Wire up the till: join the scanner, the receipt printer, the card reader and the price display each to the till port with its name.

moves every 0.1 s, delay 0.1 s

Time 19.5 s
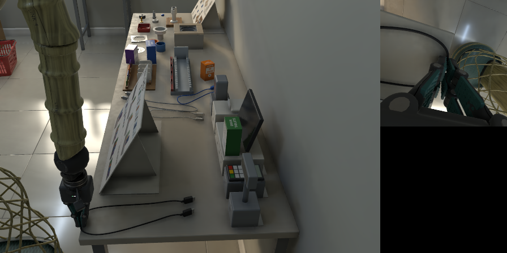C536 R419708427495600500400495498004e423530425

R480500498500500503500
R488500499
hold
hold
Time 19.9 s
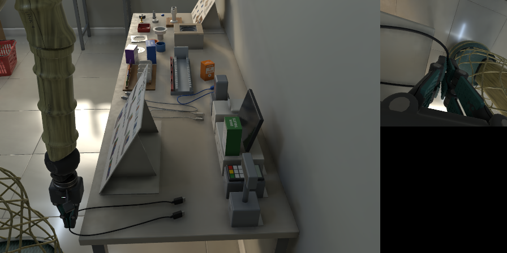C536 R412709426491600500400491498004e423531423

hold
R500500500500500500526
hold
hold
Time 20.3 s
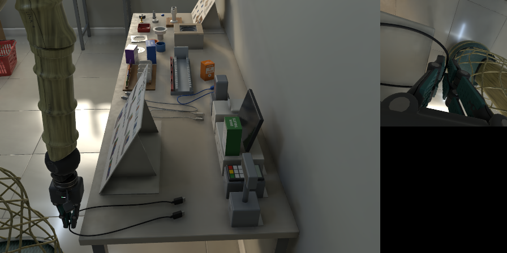C536 R412709426491600500400491498018e423531423

hold
R499499500
R499491500
R500479500500500500520
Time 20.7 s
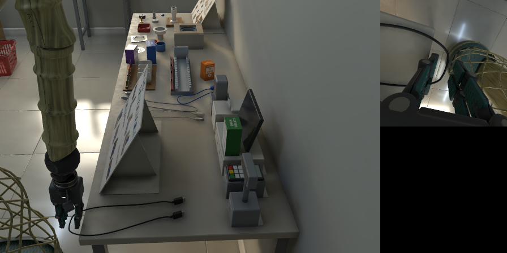C536 R411708426491600500400491498030e423531423

R500466502502499501500
R499457503506499502500
R499452503513498504500
R499448503521496506500
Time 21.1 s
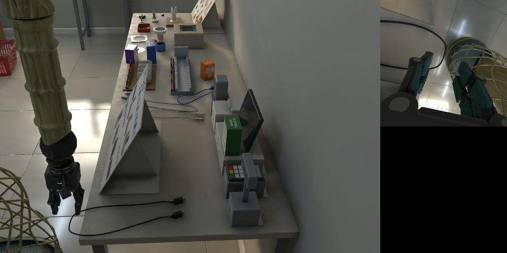C536 R411692427489599506401489496050e412517423

R500444504524492506500
R499438506522484505500
R499435508517477502500
R502438511510472498500
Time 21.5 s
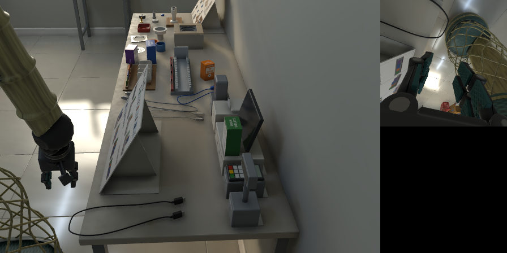C536 R411667429479591535404487475050e390502394

R508447515504469494500
R517463522499468493500
R525476528496469492500
R531482534494470491500
